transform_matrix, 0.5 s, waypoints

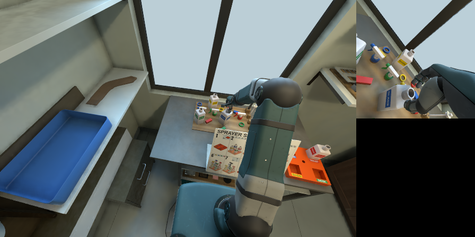R 694 -47 163, 2 -13 -99, 100 9 0, 43, tips 15 18 124, 24 76 125, 6 76 125. Base. Camera 13 187 855, 60 11 -79, 19 -98 0
matrix: -0.089 0.996 0.015 0.694 0.987 0.090 -0.133 -0.047 -0.134 0.003 -0.991 0.163; gripper: 0.043; thumb: 0.015 0.018 0.124; index: 0.024 0.076 0.125; middle: 0.006 0.076 0.125
base: 0.000 0.000 0.000

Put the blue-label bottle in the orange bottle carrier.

matrix: -0.093 0.996 0.017 0.694 0.986 0.094 -0.138 -0.047 -0.139 0.004 -0.990 0.149; gripper: 0.029; thumb: 0.015 0.026 0.124; index: 0.024 0.068 0.125; middle: 0.006 0.069 0.125
base: 0.000 0.000 0.001
